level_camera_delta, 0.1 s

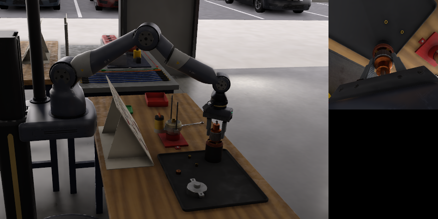R 242 661 1434, -1 100 0, -91 0 42, 49. Base. Camera 783, 2 36 93, 100 -4 0

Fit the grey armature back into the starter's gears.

R500496500500500500490 B500500500
